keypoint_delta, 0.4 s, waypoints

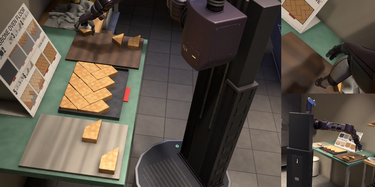R -187 999 1584, -1 100 -1, -100 -1 10, 60, tips 13 3 104, 20 75 105, 5 75 106, -8 33 55, -18 33 50. Base. Camera 1876, 5 65 76, 100 -8 0

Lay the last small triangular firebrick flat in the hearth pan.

R482500583486499473514500532t500500500i500501500m500501500r500500500l500500500 B500500500
